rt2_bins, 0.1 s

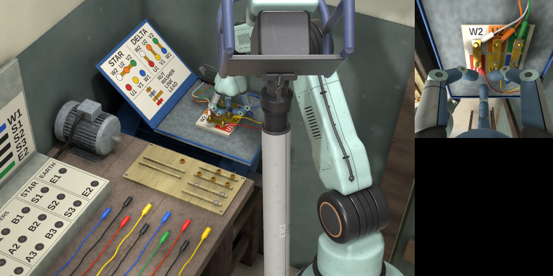R 531 45 60, 2 1 -100, 20 -98 -1, 22, tips 0 -19 132, 17 10 133, -16 9 132. Base. Camera -847 685 1344, 68 -28 -67, -37 -93 2

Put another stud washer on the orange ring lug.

0 112 136 131 128 128 141 215 128 128 128 128 128 128 128 128 128 128 128 128
